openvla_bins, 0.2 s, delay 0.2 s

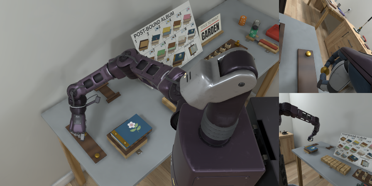R -233 178 1180, 0 64 77, 0 77 -64, 8, tips 15 24 91, 15 52 92, 5 38 53, -8 34 48, -18 34 44. Base. Camera 1895, 0 -64 -77

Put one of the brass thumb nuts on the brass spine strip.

141 128 129 128 108 106 0 128 128 128 128 128 128 128 128 128 128 128 128 128 128 128 128 128 128
